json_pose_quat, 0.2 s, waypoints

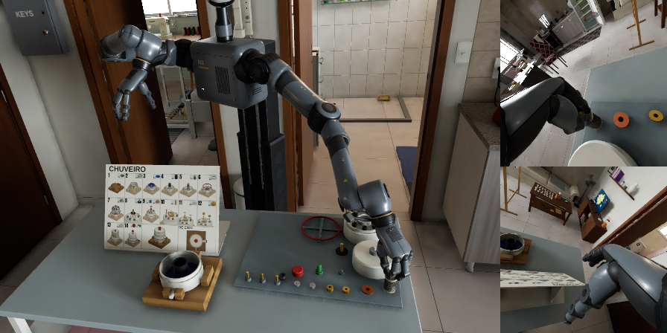R 505 24 1291, 0 0 -100, 100 0 0, 96, tips 17 -13 122, 29 106 123, 6 107 125, -18 107 121. L 332 848 914, 0 0 -100, -41 -91 0, 4, tips 17 -37 123, 24 -53 123, 6 -62 124, -13 -40 63. Camera 1138 1142 1717, -63 -61 -48, -66 74 -8
{"right": {"position": [0.505, 0.024, 1.291], "rotation": [0.000, 0.707, 0.707, 0.000], "gripper": 0.096, "thumb": [0.017, -0.013, 0.122], "index": [0.029, 0.106, 0.123], "middle": [0.006, 0.107, 0.125], "ring": [-0.018, 0.107, 0.121]}, "left": {"position": [0.332, 0.848, 0.914], "rotation": [0.001, 0.978, -0.208, 0.003], "gripper": 0.004, "thumb": [0.017, -0.037, 0.123], "index": [0.024, -0.053, 0.123], "middle": [0.006, -0.062, 0.124], "ring": [-0.013, -0.040, 0.063]}}

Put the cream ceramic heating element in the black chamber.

{"left": {"position": [0.332, 0.849, 0.915], "gripper": 0.000, "thumb": [0.017, -0.045, 0.121], "index": [0.024, -0.051, 0.123], "middle": [0.006, -0.057, 0.122], "ring": [-0.013, -0.040, 0.060]}}
